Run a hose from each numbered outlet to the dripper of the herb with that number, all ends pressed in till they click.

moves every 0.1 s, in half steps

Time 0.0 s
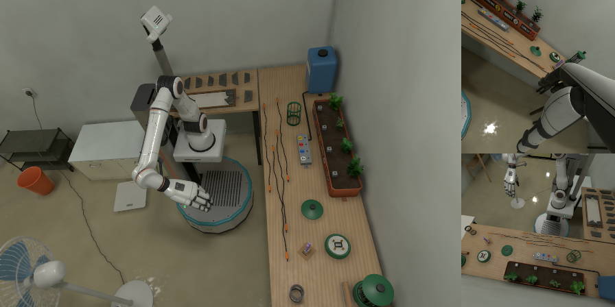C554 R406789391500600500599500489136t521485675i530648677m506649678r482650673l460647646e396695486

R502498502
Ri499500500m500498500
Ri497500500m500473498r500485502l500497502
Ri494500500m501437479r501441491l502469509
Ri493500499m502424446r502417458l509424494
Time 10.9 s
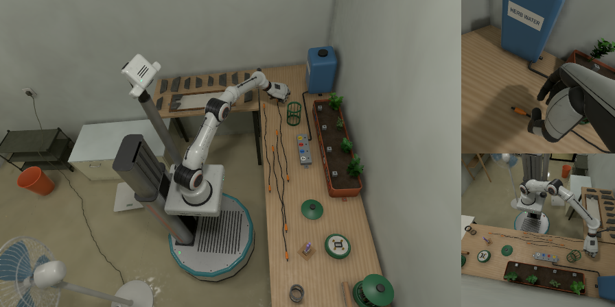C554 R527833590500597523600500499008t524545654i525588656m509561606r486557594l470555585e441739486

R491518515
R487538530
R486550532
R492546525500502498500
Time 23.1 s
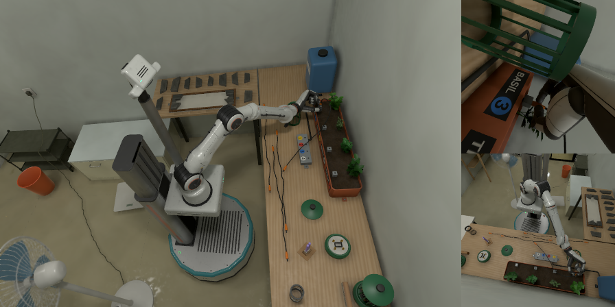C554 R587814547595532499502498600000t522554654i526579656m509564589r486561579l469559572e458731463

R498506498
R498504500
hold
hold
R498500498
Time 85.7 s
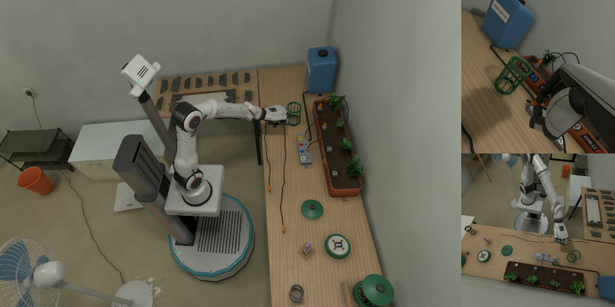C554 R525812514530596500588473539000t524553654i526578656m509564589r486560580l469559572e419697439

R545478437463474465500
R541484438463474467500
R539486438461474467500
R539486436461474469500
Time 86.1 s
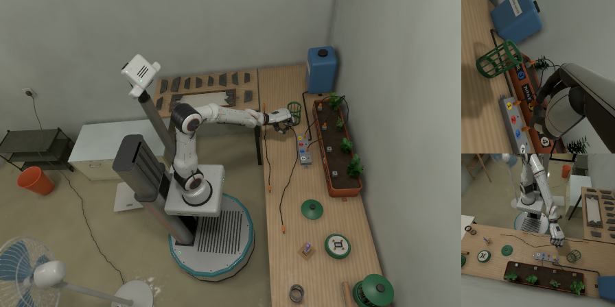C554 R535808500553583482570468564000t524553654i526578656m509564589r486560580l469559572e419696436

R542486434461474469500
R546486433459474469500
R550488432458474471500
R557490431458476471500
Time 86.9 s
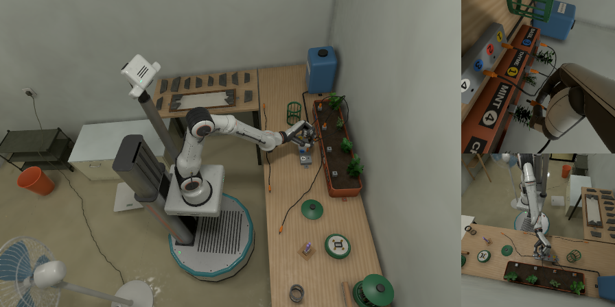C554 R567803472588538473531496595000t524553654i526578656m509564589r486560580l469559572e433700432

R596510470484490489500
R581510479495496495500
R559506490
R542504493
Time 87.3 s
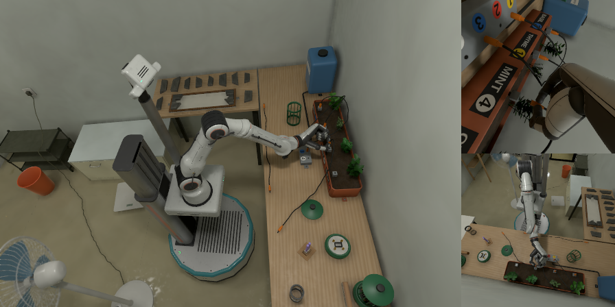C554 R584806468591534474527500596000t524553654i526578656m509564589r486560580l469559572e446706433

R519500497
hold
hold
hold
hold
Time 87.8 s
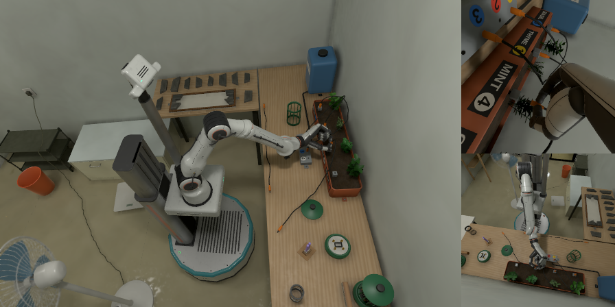C554 R586806468591534474527500596000t524553654i526578656m509564589r486560580l469559572e448708433

hold
R498496500
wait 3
R500508500
R504520501502500498500
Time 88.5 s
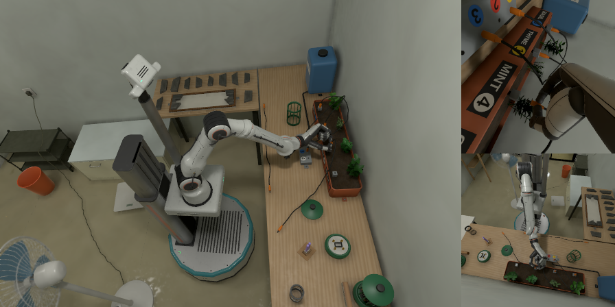C554 R586806468591534474528500596000t524553654i526578656m509564589r486560580l469559572e448708433

R504520501
R500514498t504525487i505476485r500501499
R496510497
R496508499
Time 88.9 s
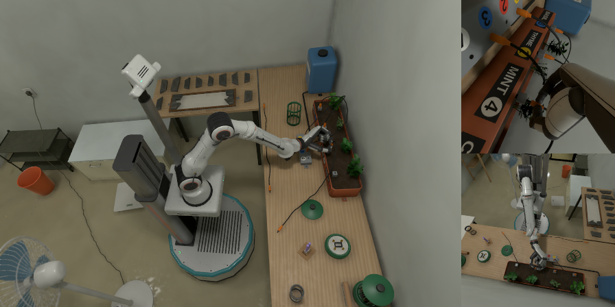C554 R587811469591533474528499596000t524553654i526578656m509564589r486561579l469559572e451710434

R494504499
R492506501
R490508500t504526486i505475484
R488508500
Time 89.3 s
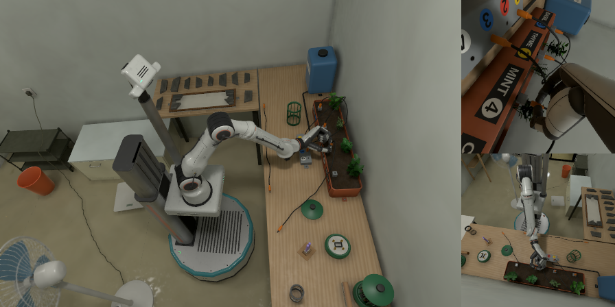C554 R586811469591533475527498596000t523553654i526578657m509564589r486561579l469559572e451710434

R488510500
R488508500
hold
hold
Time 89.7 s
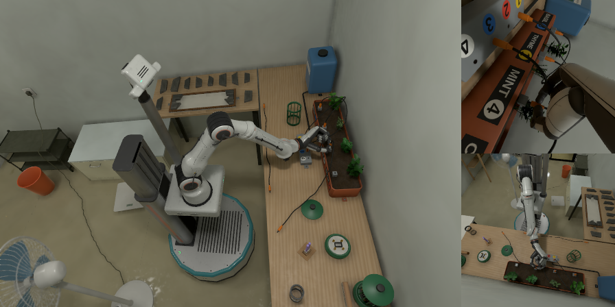C554 R585811469591533475527498596000t523553655i526578657m509564589r486561579l469559572e451710434

hold
R492506499
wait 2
R492510497
R492516497
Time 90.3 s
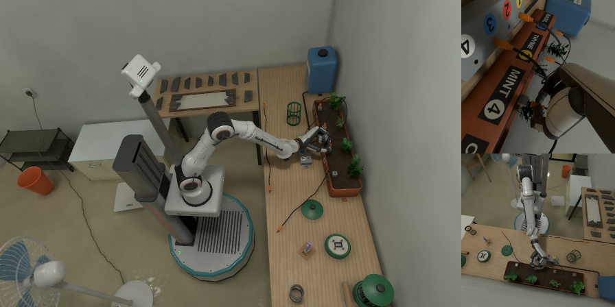C554 R585812469591532475527498596000t522553655i526578657m509564589r486561579l469559572e451710434

R493518495
R493518495
R493522495
R493524495
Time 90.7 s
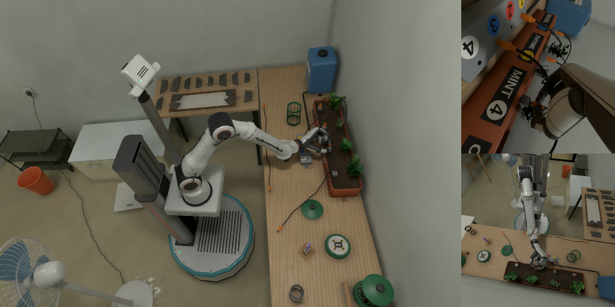C554 R585813469591532475527498596000t522554655i526578657m509564589r486561579l469559572e452711434

R493528493
R493530493
R493534493
R493530493
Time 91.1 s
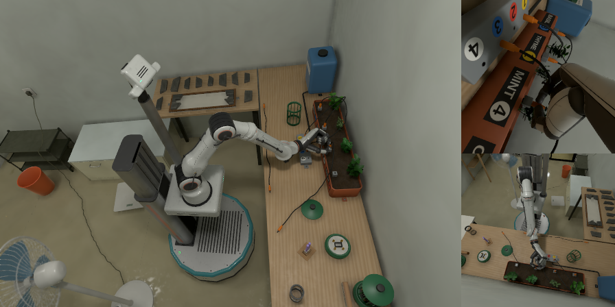C554 R585814469591532475527498596000t521554654i526579657m509564589r486561579l469559572e453712434

hold
R493530493499502504500
hold
hold
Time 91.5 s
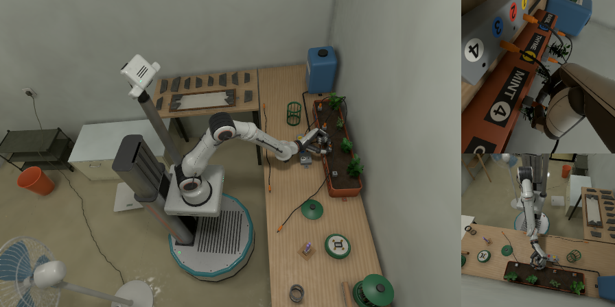C554 R585815469591532475528497596000t520554654i526579658m509564589r486561579l469559572e453712434

R495520495t508526485i506473482
R494510497
R496504499
R496500499
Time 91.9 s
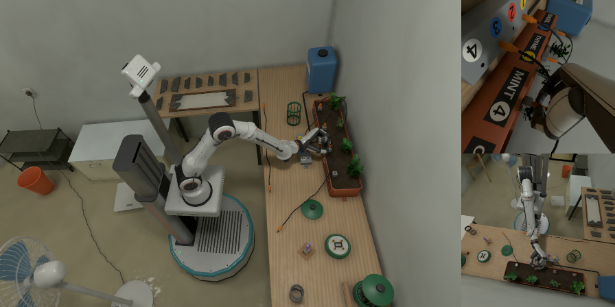C554 R585814469591533474528498596000t521554655i526578657m509564589r486561579l469559572e453711434

R496498499
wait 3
R496496499
hold
hold
R496494499
hold
hold
R498498498
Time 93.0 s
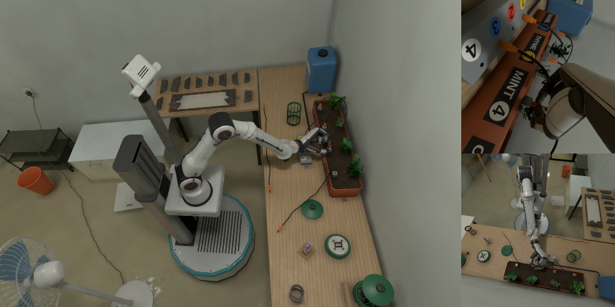C554 R585814469591533474528498596000t522553655i526578658m509564589r486561579l469559572e452711434

hold
hold
hold
Rt506525486i506475484m500500501r500500501
Rt504514491i503486490m500499506r500499505l501499502
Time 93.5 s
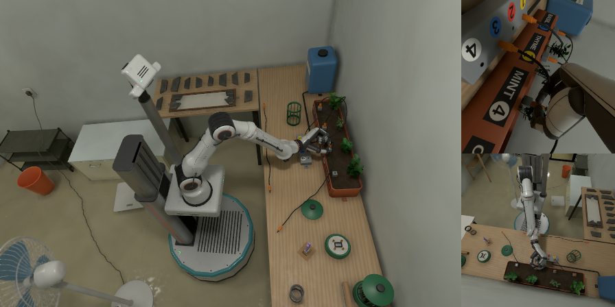C554 R585814469591533474528498596000t522553655i526578658m509563589r486560580l469559572e452711434

Rt503499498i500502497m500499511r500498505l501497508
Rt502492501i499510499r500497511
Rt502491501i499511500m500500505r500499506
R496496499t501492501i499510501m500500503r500500503l500500502
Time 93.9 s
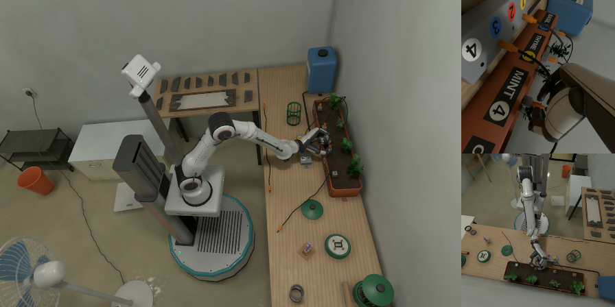C554 R585814469591533474528498596006t524547655i525587656m509562599r486558590l469556580e452711434

Rt500497500m500500503r500500503l500500502
Rm500500503l500500502
R492494501t500501500m499500504r500500503l501500502
R473482505i500499500r500500502l501500502
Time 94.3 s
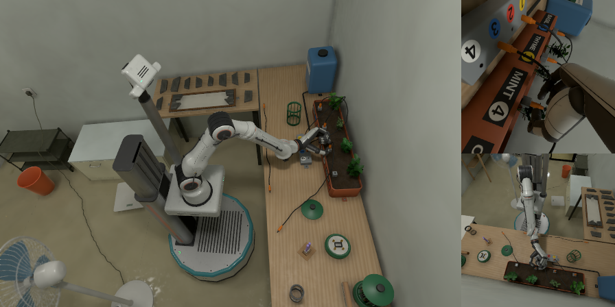C554 R584813469591533474528498596011t524544655i525592657m509562604r486558593l469556583e452711434

R460462509
R458432509i500498500m500500501l500499501
R464410506500498498500i500497500l500499501
R473394503504492490500
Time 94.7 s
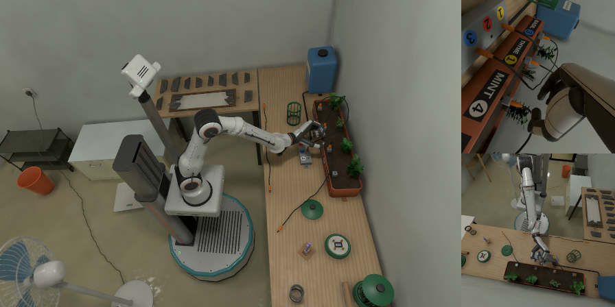C554 R575798472592532476526497596010t525545655i525590657m509562605r486557594l469555584e440703432

R475388494505488485500
R468392474505484483500
R456414450507482485500
R445454418506482491500
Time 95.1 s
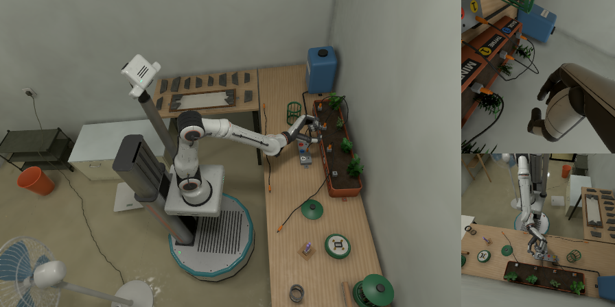C554 R567777465597522489514491599009t525545655i525589657m509562605r486557594l469555584e425696425

R442494401502484498500
R439514392501484504500
R442522391500482510500
R443528393499482518500
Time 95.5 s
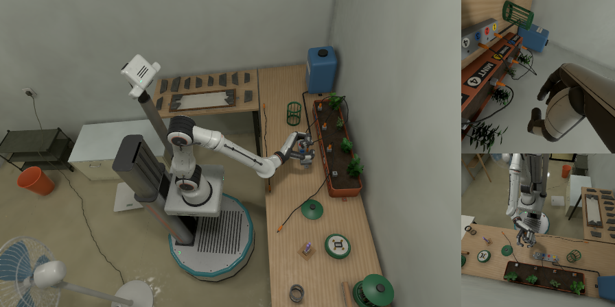C554 R556780446597525501502490599009t525545655i525589657m509562605r486557594l469555584e417694418

R445534393498480524500
R445538395495476528500
R449542398490474533500
R449542398485472538500
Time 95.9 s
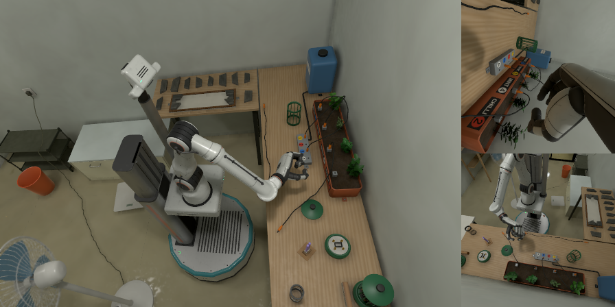C554 R541790423587546519482493598009t525545655i525589657m509562605r486557594l469555584e418695412

R450542402481472541500
R451540404476470545500
R454538411470470546500
R459538420468474545500
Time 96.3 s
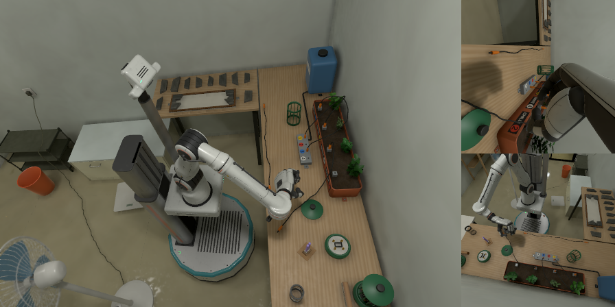C554 R531799406566570527463500593009t525545655i525589657m509562605r486557594l469555584e427698404

R462540428466476545500
R467544433464476545500
R471552442464476545500
R474560451466478545500
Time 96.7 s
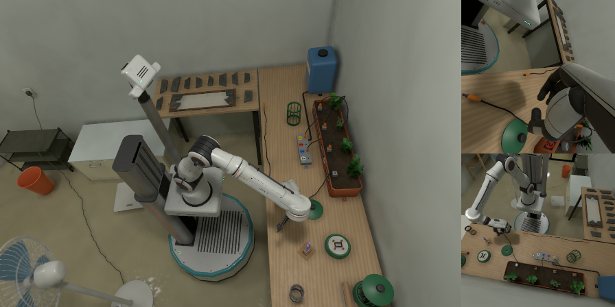C554 R521810391535592517444506583009t525545655i525589657m509562605r486557594l469555584e438704399

R477568457466478545500
R482576464464476545500
R485578469467476541500
R486570475470480535500
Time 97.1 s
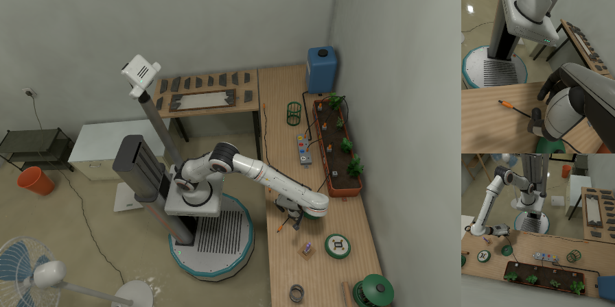C554 R515828381499600495427503569009t525545655i525589657m509562605r486557594l469555584e455715398

R486562477475484530500
R489548484480488521500
R492534488485492514500
hold
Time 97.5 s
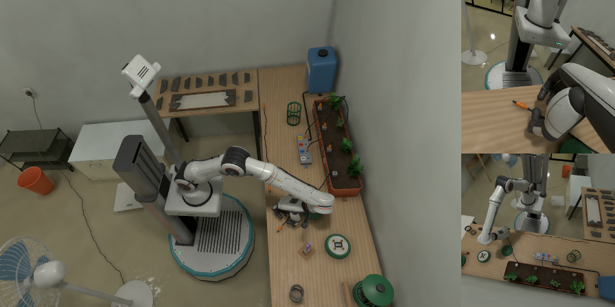C554 R512837377485597482422499563009t525545655i525589657m509562605r486557594l469555584e465724399

R498502498498498500500
hold
hold
hold
R486510487500502500500
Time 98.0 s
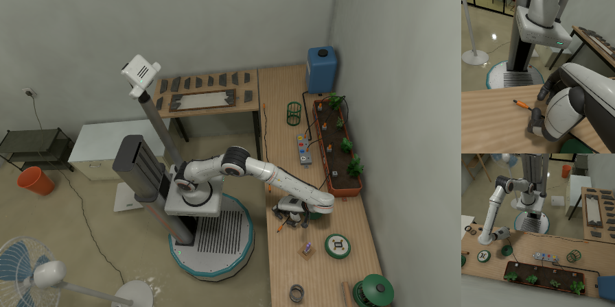C554 R512837377486597482422500562009t525545655i525589657m509562605r486557594l469555584e465725399

R473524477500504500500
R470532475500504500500
R479528480500504500500
R488526488
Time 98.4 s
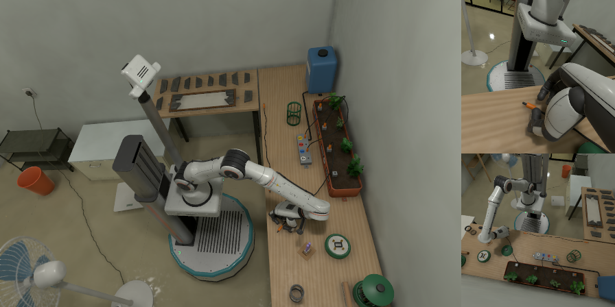C554 R507843372485597482424500564009t525545655i525589657m509562605r486557594l469555584e465725396

R494522497
R498520502
R500514502
R500506500
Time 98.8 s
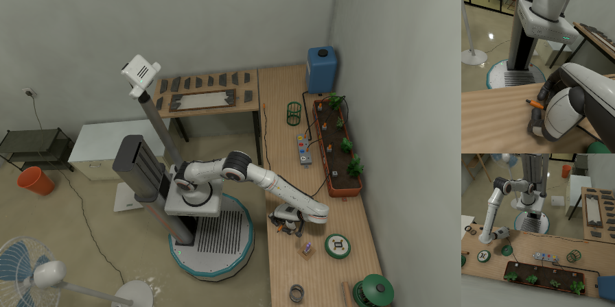C554 R507848372484597482424499565009t525545655i525589657m509562605r486557594l469555584e466727395

hold
Rt500501499i500497499r500500499
Rt500505498i501494498m500500496r500500496l501501497
Rt501509497i502490496l501501496
Rt500507498i501493497m500500495r500500496
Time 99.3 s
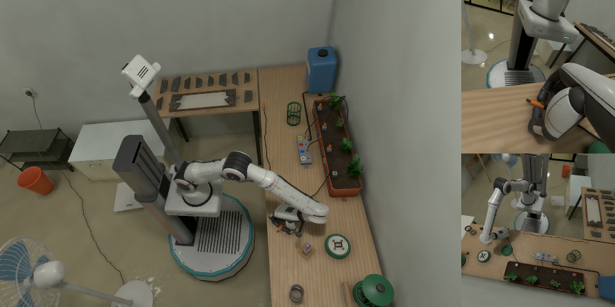C554 R507848372485597482424500565004t525548653i526585655m509562603r486558591l470556583e466728395

R498494502t499498502i499501502m500500504r500500503l500499503
Rt499498501i499500501m500500504l500499503
Rt501509496i502491496m500500501r499500500l501500500
Rt503521490i504479489m500500495r500500496l501501496
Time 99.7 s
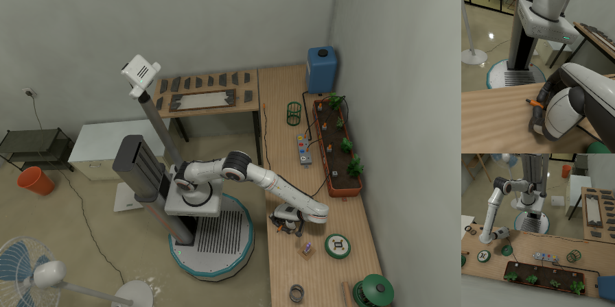C554 R507848372485597482424500565001t524550653i526583655m509561604r486557593l470555584e466727395

Rt500499502i499502502m500501502r500500501l500500501
Rt501508498i500494498m500500501r500500501l500500501
Rt502515493i501487492m500501497r500501497l500501498
R498500500t502517492i503484491m500500495r500500496l501501496
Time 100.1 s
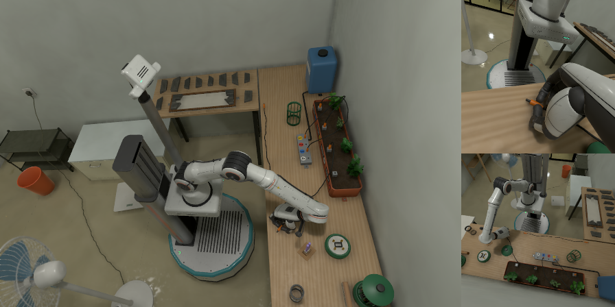C554 R507848372485597482424500565000t525553653i526581655m509562602r486558591l470556582e466727395

R498498500t502517491m500500495r500500496
R498492500t502519490i503481489m500500496r500501496l501501497
R498482500t502520489i502480488m500500496r500501496l501501497
R498472500m500500496r500501496l500501497
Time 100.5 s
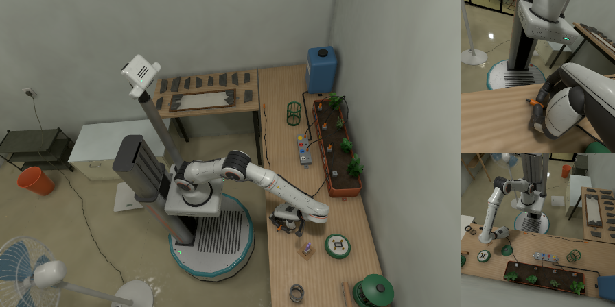C554 R507846372485597482424500565000t525554653i526580656m509562595r486558585l470558577e465726395

R498468500m500500496r499501496l500501497
R498478500t502516492i503483490m500500496r499501496l500501497
Rt502512494i503487493m500501496r499501496l500501497
Rt501509496i502490495m500501497r500501497l500501497
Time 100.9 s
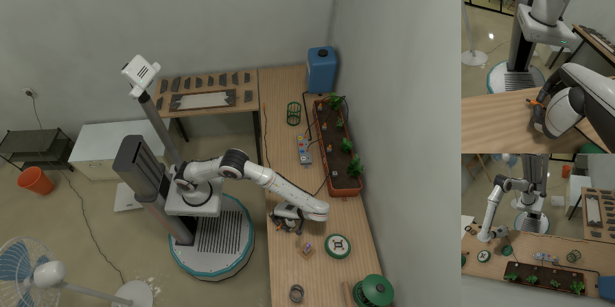C554 R507842372485597482424500565000t525554654i526580656m509562590r486559581l469559573e464724396

Rm500502498r500502498
Ri502489494r500502499
hold
hold
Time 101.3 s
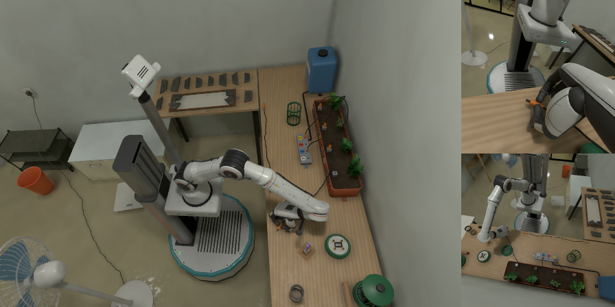C554 R507842372485597482424500565000t525554654i526580656m509564588r486561579l469560571e464724396

hold
hold
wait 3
R498512500
R498524500
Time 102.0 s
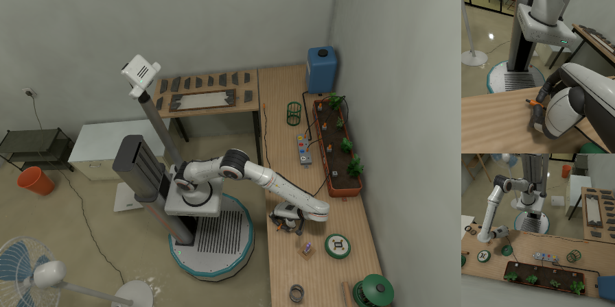C554 R507843372485597482424500565000t525554654i526580656m509564588r486561579l469560571e464725396

R500526500
R500520500t501507497i501492496l500500501
R498510502t500502499i500497499l500500501
Rt500499500i500501500l501500500
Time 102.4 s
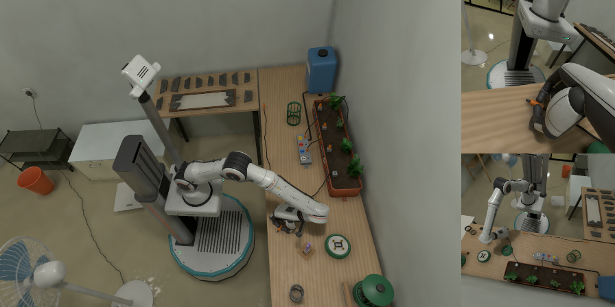C554 R507848372484597482424500565000t525554654i526580656m509564588r486561579l468560572e466727395

Rt500499500l500500499
R498500500t500498500i500503500
Rt500497500i500503500
Rt500493500i499506500m500499503r500499502l501499502
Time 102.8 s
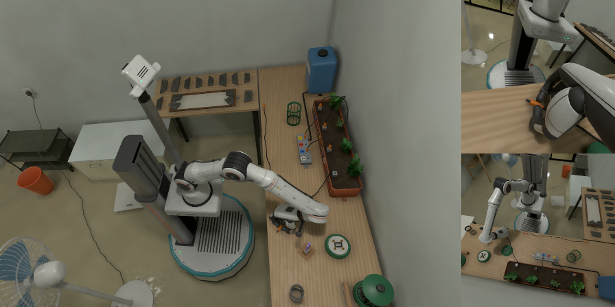C554 R507848372485597482424500565001t524551654i526583656m509564588r486561579l468560571e466727395

Rm500498509l501499504
Rm500497510r500499507l502497508
Rt500499501m500498510r500496507l501498505
Rm500500508r500498509l501498507
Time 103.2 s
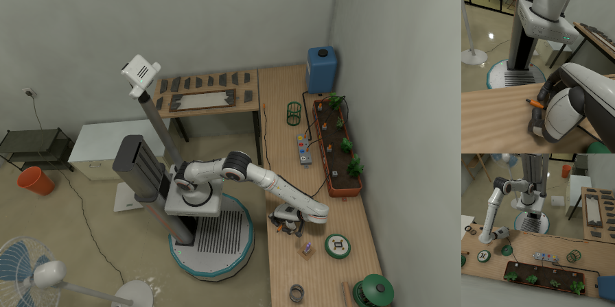C554 R507848372485597482424500565008t524545654i525588656m509561599r486559586l469557578e466727395

Rm500502505r500499507l501499506
Rm500501503
Rm500500502r500500503
Rl500500501
Rt500503500i500498501
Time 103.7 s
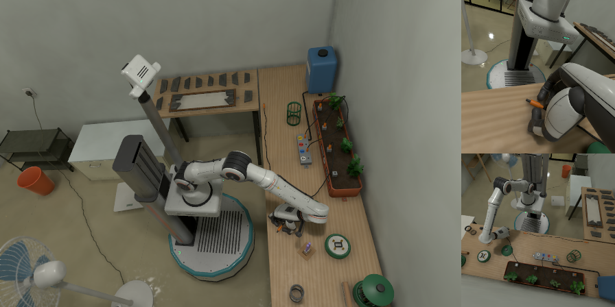C554 R507848372485597482424500565008t524545655i525588656m509562605r486557593l470555584e466727395

Rt500505500i500496501
Ri500495500
Rt500504500i501494500
Ri501494500
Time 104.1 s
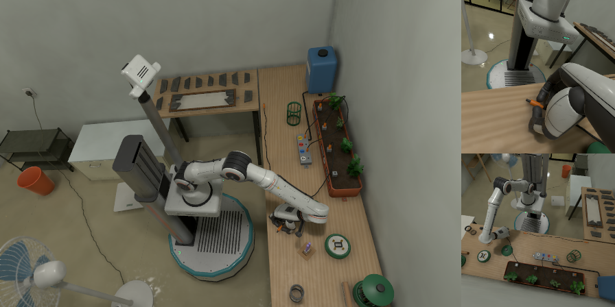C554 R507848372485597482424500565001t524550655i526583657m509562605r486557594l469555584e466727395

Rt500503500i501495500
Rt500499499i500499499
Rt501508495i501491494m500500498r500500498l501500498
Rt502518490i503482489m500499495r500500496l501501496
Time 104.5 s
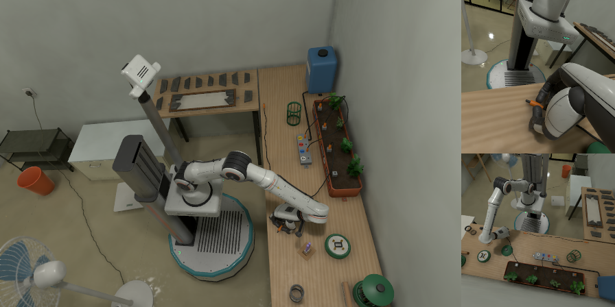C554 R507848372485597482424500565000t525551654i526580656m509562605r486557593l470555584e466727395

Rt504524486i505477485r500500496
R498498500t503523487i504478486m500500495r500500496l501501496
R498490500t503524487i504477486m500500495r500500496l501501497
R498480500r500500496l501501497
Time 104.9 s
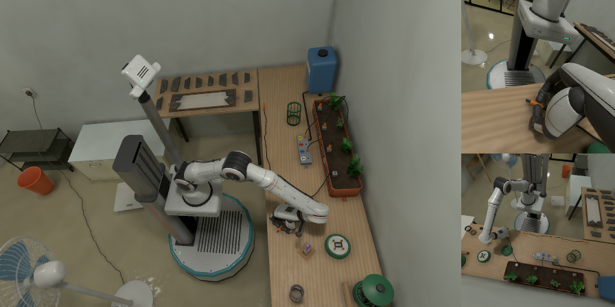C554 R507847372485597482424500565000t525553653i527578656m509561598r486557588l470557579e466727395

R498472500m500500496r500501496l500501497
R498470500m500500496r500501496l500501497
R498478500
Rm500501496r499501496l500501497
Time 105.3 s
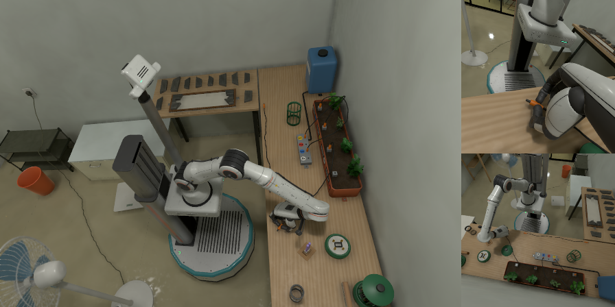C554 R507842372485597482424500565000t525553654i526578656m509561593r486558583l470558575e464724396

hold
hold
Rm500502498r500502499
hold
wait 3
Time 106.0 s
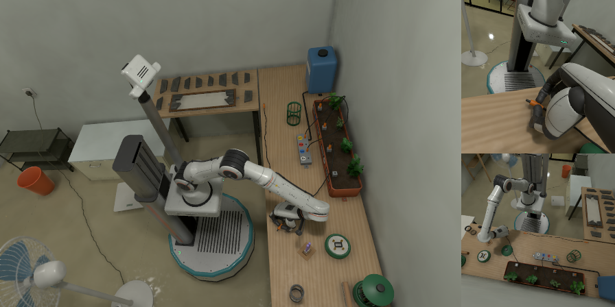C554 R507842372485597482424500565000t525553654i526578656m509564589r486560580l469559573e464724396

R499476504505504493500
R503452507511510484500
R505428509515514472500
R506416515520516465500
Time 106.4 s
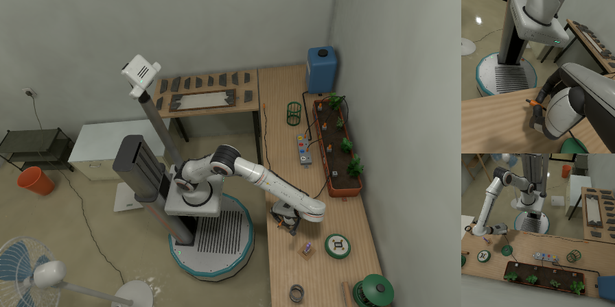C554 R508833373496599489428504569000t525553654i526578656m509564589r486560580l469559573e456716396

R509410528525518460500
R516408539528518456500
R520416550530518456500
R524426561532516455500
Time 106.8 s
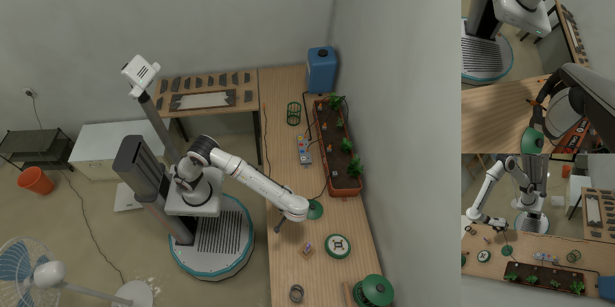C554 R515812385532594509443512581000t525553654i526578656m509564589r486560580l469559573e437703399

R528434574532514453500
R530444582532514455500
R533454593534516455500
R532464599534516455500
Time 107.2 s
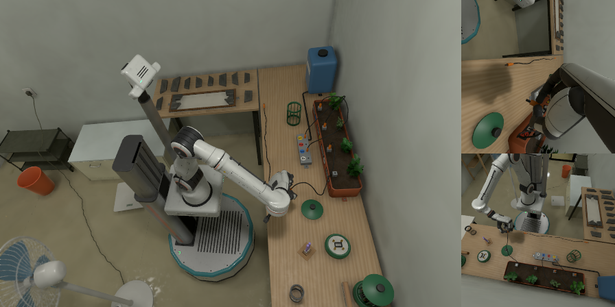C554 R522800401559578521455510589000t525553654i526578656m509564589r486560580l469559573e423696406

R529474604533516459500
R524484610530514465500
R519498615527514470500
R512508618523514473500
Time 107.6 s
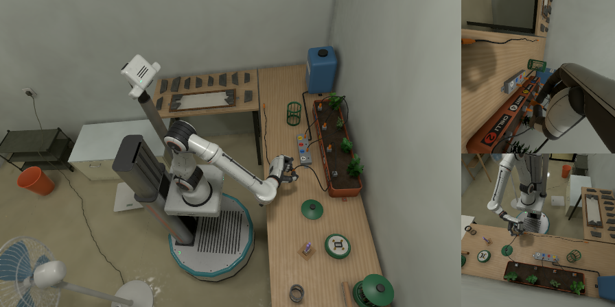C554 R530796428582552526470500595000t525553654i526578656m509564589r486560580l469559573e416694412

R506518617518510479500
R502528618515508484500
R503536614510506488500
R505542612506502491500
